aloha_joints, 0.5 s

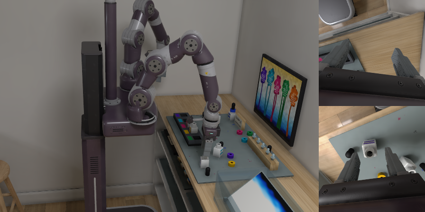R joints 19 21 22 120 0 21 -9, 334 -281 95, -6 2 -100, 16 99 1, 56. L joints 45 1 18 124 0 37 -73, 256 385 205, 0 -1 -100, 45 89 -1, 94. Torso joints 703. Base. Camera -152 -1610 898, 18 90 -40, 98 -18 4
[0.792, 0.023, 0.308, 2.166, 0.004, 0.652, -1.267, 1.00, 0.324, 0.364, 0.387, 2.094, 0.002, 0.362, -0.163, 0.60, 0.703, 0.000, 0.000, 0.000]

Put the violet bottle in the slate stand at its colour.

[0.791, 0.021, 0.308, 2.166, 0.002, 0.653, -1.265, 1.00, 0.341, 0.373, 0.386, 2.083, -0.022, 0.369, -0.117, 0.60, 0.703, 0.000, 0.000, 0.000]
